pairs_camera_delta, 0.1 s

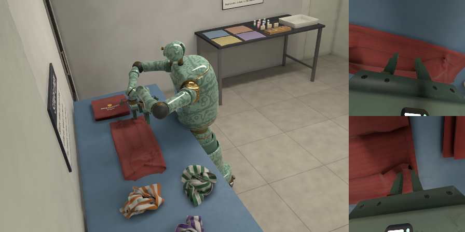R -296 8 2297, 6 86 51, -31 -47 82, 22. L -176 31 2005, 10 86 51, 31 46 -84, 44. Base. Camera 1986, -9 -85 -51

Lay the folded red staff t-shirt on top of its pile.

R: position x=-27 y=+4 z=-5 rotation rx=-0.4 ry=-0.5 rz=+0.8 | L: position x=-3 y=-5 z=+11 rotation rx=+0.1 ry=-0.1 rz=+0.1 | base forward=+0 left=+0 turn_left=+0.0
